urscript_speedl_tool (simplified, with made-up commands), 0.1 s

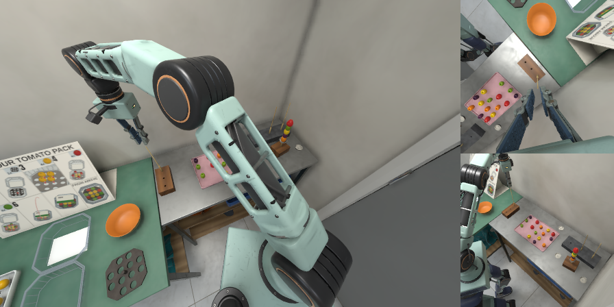R -345 438 407, 0 100 0, -100 0 5, 17. Camera 716, 0 79 61, 100 0 0

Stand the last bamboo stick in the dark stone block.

speedl(in_tool([0.006, 0.005, 0.035, 0.00, 0.00, 0.00]), a=5)
rq_move(224)
